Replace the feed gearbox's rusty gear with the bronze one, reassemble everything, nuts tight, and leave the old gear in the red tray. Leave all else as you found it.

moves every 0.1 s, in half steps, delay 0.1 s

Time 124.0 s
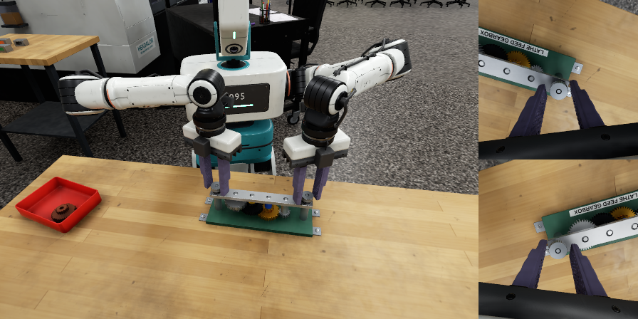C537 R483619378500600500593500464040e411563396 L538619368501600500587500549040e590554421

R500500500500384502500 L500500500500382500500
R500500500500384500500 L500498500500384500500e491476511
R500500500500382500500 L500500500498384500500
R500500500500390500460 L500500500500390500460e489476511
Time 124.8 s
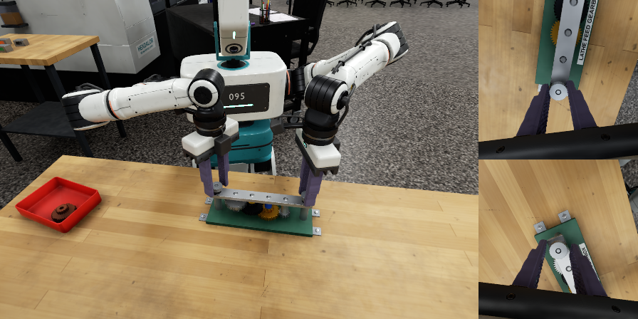C537 R483619378500600500568500573030e412569393 L538619368500600500486500599028e587547424

hold
hold
hold
R500500500500546500500 L500500500500546500500
R500500500500592500500e498482508 L500500500500592500500e510520493
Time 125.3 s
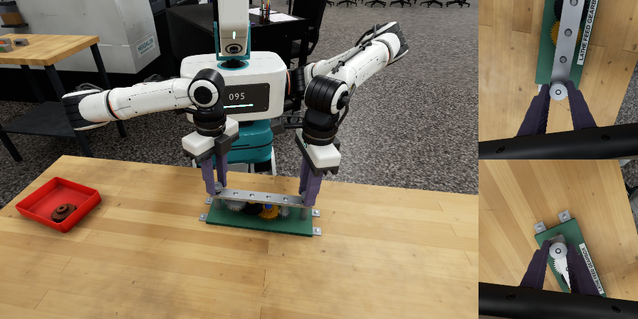C537 R483619378500600500577500563029e411569393 L538619368500600500500500600028e588548424

R500500500500608500500 L500500498500608500500
R500500500500608500500 L500500498500608500500e511522491
R500500500500608500500 L500500498500608502500
R500500500500608500500e499476510 L500500498500608500500e509520491
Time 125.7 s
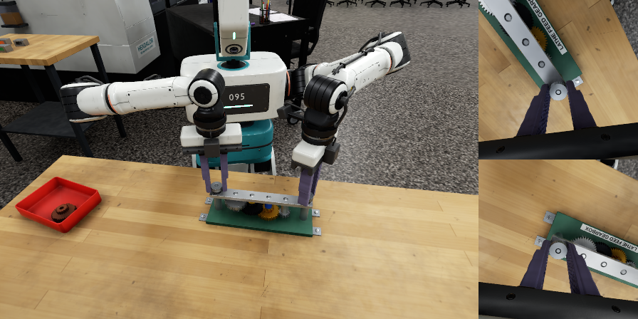C537 R483619378500600500599500486029e411564395 L538619368500600500574500568028e590553422

R500502500500608500500 L500500498500608500500
R500502500500608500500 L500500498500608500500e506518492
R500502500500608500500 L500500498500608500500
R500502500500608500500 L498500498500608500500
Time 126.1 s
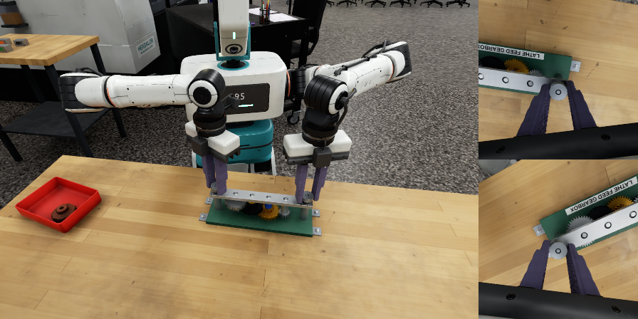C537 R483619378500600500557500418029e411560397 L538619368500600500600500492028e592557420

R500502500500608500500e501474512 L498500496500608500500e502516492
R500502500500608500500 L498500498500610502500
R500502500500608500500 L498500498500610502500e504516494
R500502498500608500500 L498500498500608502500
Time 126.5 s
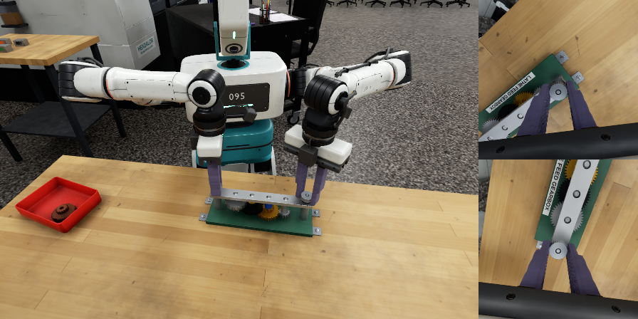C537 R483619378500600500478500402029e411554400 L538619368500600500561500421028e593561418

R500502498500608500500 L498500498500608502500
R500502498500610500500e507470518 L496500498500608502500e500514494
R500502498500610500500 L496500498500608502500
R500502498500608500500 L496500498500608500500e500510496
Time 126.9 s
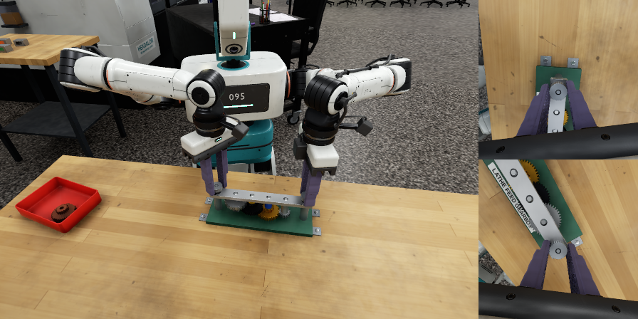C537 R483619378500600500413500451029e412549404 L538619368500600500483500401028e593565417

R500502498500608500500 L496500500500608500500
R500502498500608502500 L498500500502610502500
R500502498500608502500 L498500500502610502500e500514494
R500502498500610502500 L498500500500610500500
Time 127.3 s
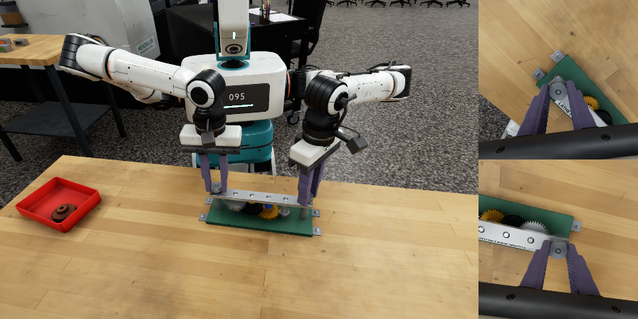C537 R483619378500600500404500529029e414543407 L538619368500600500417500445028e594568416

R500502500498610500500e518466525 L498500500500610500500
R502500500498610500500 L498500500500612500500
R502500500500610500500 L498502500500612500500e502512498
R500500498500606500500 L498502500500604500500
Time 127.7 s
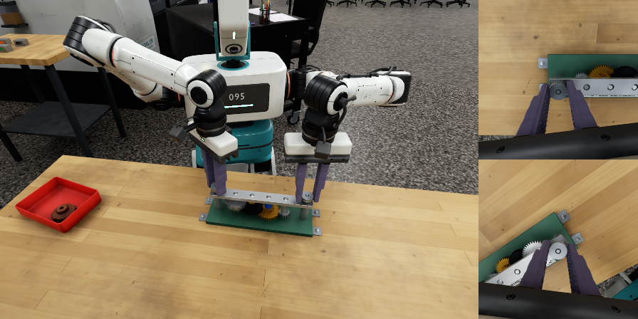C537 R483619378500600500457500590030e418536413 L538619368500600500403500523030e593570414

R500500498500566500500 L500502500500566500500
R500500498500524500500 L500502500500526502500
hold
hold
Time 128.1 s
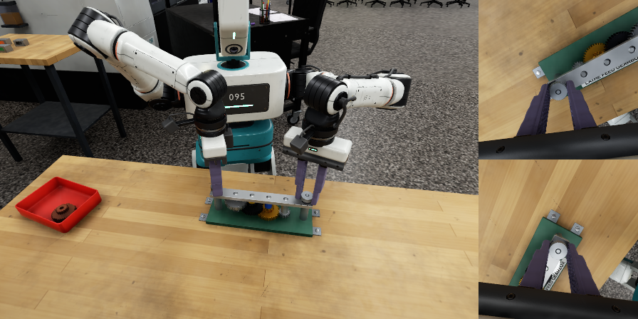C537 R483619378500600500484500599029e420534414 L538619368500600500414500551028e594572414

R500500498500502500521 L500502500500500500522
hold
hold
hold
hold
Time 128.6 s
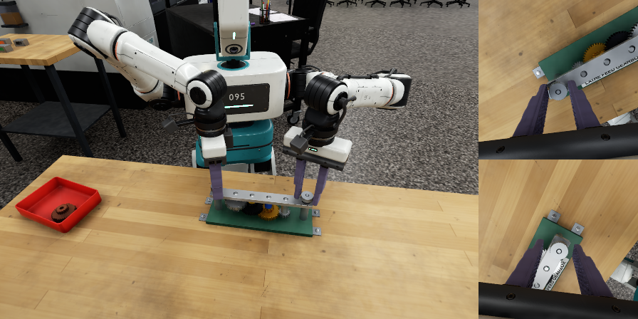C537 R483619378500600500484500599050e420534414 L538619368500600500414500551050e594572414

hold
R500496502 L500496500
R500480502 L500478500
R500460502 L500460500e490476501
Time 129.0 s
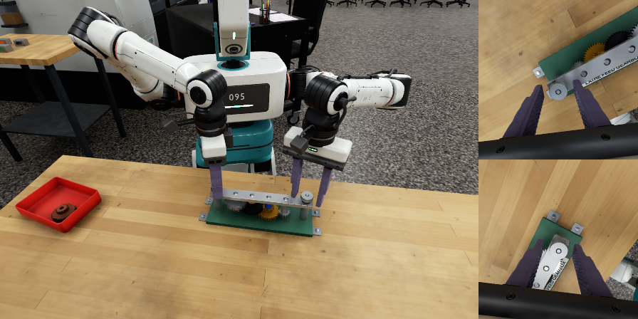C537 R483618378500600500484500599050e420534415 L538618368500600500414500551050e593571414

R496448506 L506448504e492470505
R489446515500500500520 L515444511500500500520e501470512
R476450535 L535450522e520466527
R463456552e452488535 L554456535e538468540
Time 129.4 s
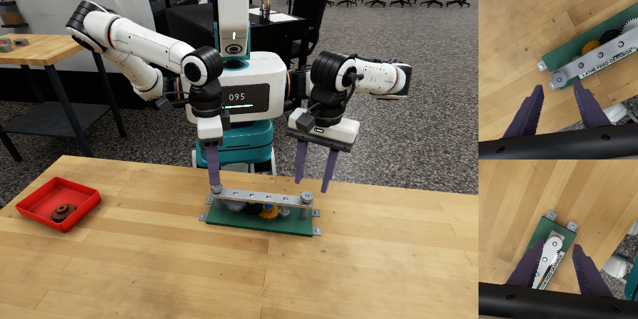C537 R480606382500600500485500599050e416530420 L542606370500600500414500551050e595564418

R458460558e442500531 L560460542e543482543
R461466554 L558466538e539482542
R467474544 L546474529e530480540
R476480533 L533482522e518486527
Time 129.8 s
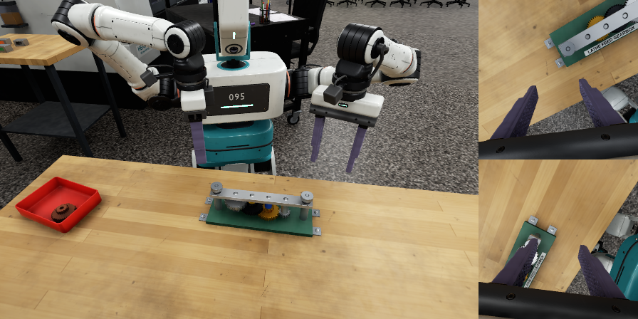C537 R472598393500600499484501599070e405530428 L554598378499600499414500551070e604560428

R487490515 L517492513502500498500
hold
hold
hold
